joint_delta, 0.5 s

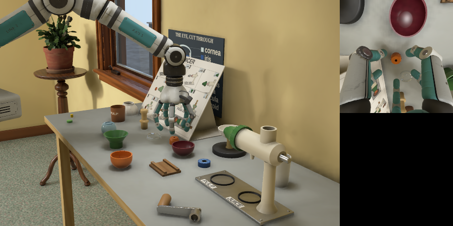R joints 40 50 73 0 58 -147, 564 -424 67, 0 0 -100, -29 96 0, 78, tips 0 -47 147, 45 -15 146, 27 38 147, -27 38 147, -45 -14 147. Torso joints 698. Base. Camera -476 -1385 532, 70 66 -28, 69 -73 0

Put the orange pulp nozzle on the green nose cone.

R500545496500460500473t500513500i483505500m493490500r507490500l513504500
